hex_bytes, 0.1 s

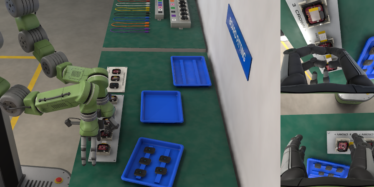R -189 1017 1142, 0 100 -5, 3 5 100, 126, tips 18 -74 147, 18 74 147, -18 74 147, -18 -74 147. L -144 1041 1283, 8 100 -3, 95 -8 -29, 0, tips 0 -4 145, 18 -11 108, -18 -11 108, -18 12 108. Base. Camera 1883, 0 55 83, 100 0 0

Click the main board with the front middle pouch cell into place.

8008008008008008000008008008008008008008008008008008008007FC8097B8800800800F76805810809800800800800800800800800800800800800
